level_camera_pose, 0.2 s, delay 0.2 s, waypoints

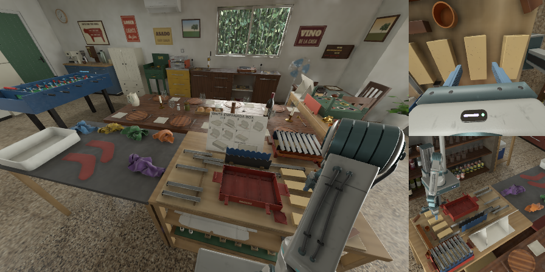R 518 639 369, -1 100 0, -23 0 -97, 70. Base. Camera 726, 0 59 81, 100 0 0
R630660342499600500477500403070 B500500500

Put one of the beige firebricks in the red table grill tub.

R629670342499600500477500403070
